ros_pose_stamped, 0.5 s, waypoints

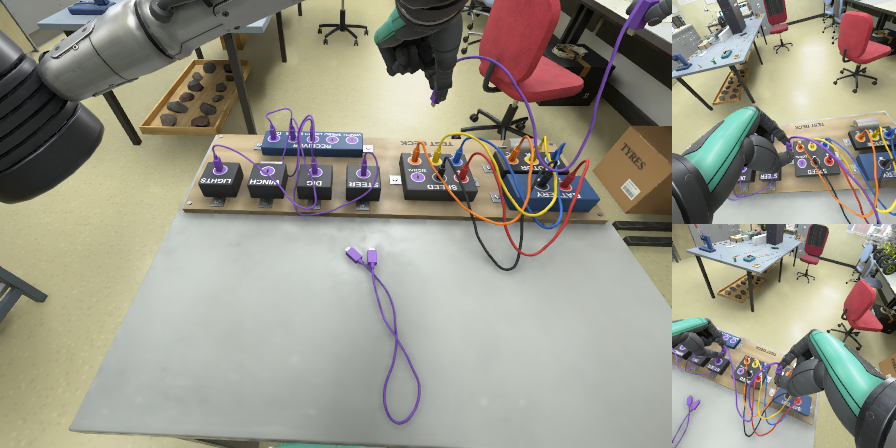R 508 -303 313, 0 46 -89, 100 0 -1, 2, tips 13 35 125, 15 59 126, 7 45 65, -10 42 58, -22 41 53. L 546 -129 216, 12 -38 -92, -97 -24 -2, 2, tips 13 -35 124, 16 -59 127, 6 -45 64, -10 -43 57, -22 -41 52. Base. Head 0 40. Camera 162 0 399, 64 0 -77, 0 -100 0
right_pose: {position: {x: 0.5075, y: -0.3028, z: 0.3126}, orientation: {x: -0.689, y: -0.685, z: -0.166, w: 0.169}}
right_gripper: {position: 0.0018}
right_thumb: {thumb_x: 0.0134, thumb_y: 0.0351, thumb_z: 0.1248}
right_index: {index_x: 0.0155, index_y: 0.0591, index_z: 0.1265}
right_middle: {middle_x: 0.0067, middle_y: 0.0447, middle_z: 0.0653}
right_ring: {ring_x: -0.0098, ring_y: 0.0419, ring_z: 0.0581}
right_little: {little_x: -0.0217, little_y: 0.0413, little_z: 0.0528}
left_pose: {position: {x: 0.5458, y: -0.1295, z: 0.2155}, orientation: {x: 0.770, y: -0.604, z: 0.168, w: 0.118}}
left_gripper: {position: 0.0023}
left_thumb: {thumb_x: 0.0134, thumb_y: -0.0349, thumb_z: 0.1244}
left_index: {index_x: 0.0159, index_y: -0.0592, index_z: 0.1266}
left_middle: {middle_x: 0.0065, middle_y: -0.0450, middle_z: 0.0643}
left_ring: {ring_x: -0.0104, ring_y: -0.0426, ring_z: 0.0572}
left_little: {little_x: -0.0222, little_y: -0.0415, little_z: 0.0521}
base: {forward: 0.0000, left: 0.0000, turn_left: 0.000}
head: {pan: 0.000, tilt: 0.697}

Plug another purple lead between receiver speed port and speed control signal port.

right_pose: {position: {x: 0.5071, y: -0.3031, z: 0.3121}, orientation: {x: -0.689, y: -0.686, z: -0.166, w: 0.167}}
right_gripper: {position: 0.0000}
right_thumb: {thumb_x: 0.0145, thumb_y: 0.0449, thumb_z: 0.1219}
right_index: {index_x: 0.0168, index_y: 0.0491, index_z: 0.1234}
right_middle: {middle_x: 0.0066, middle_y: 0.0448, middle_z: 0.0646}
right_ring: {ring_x: -0.0099, ring_y: 0.0419, ring_z: 0.0580}
right_little: {little_x: -0.0219, little_y: 0.0413, little_z: 0.0519}
left_pose: {position: {x: 0.5588, y: -0.1357, z: 0.1473}, orientation: {x: 0.770, y: -0.604, z: 0.168, w: 0.118}}
left_gripper: {position: 0.0000}
left_thumb: {thumb_x: 0.0152, thumb_y: -0.0432, thumb_z: 0.1222}
left_index: {index_x: 0.0168, index_y: -0.0515, index_z: 0.1241}
left_middle: {middle_x: 0.0064, middle_y: -0.0450, middle_z: 0.0636}
left_ring: {ring_x: -0.0098, ring_y: -0.0431, ring_z: 0.0565}
left_little: {little_x: -0.0213, little_y: -0.0414, little_z: 0.0517}
base: {forward: -0.0002, left: 0.0002, turn_left: 0.000}
head: {pan: 0.003, tilt: 0.695}
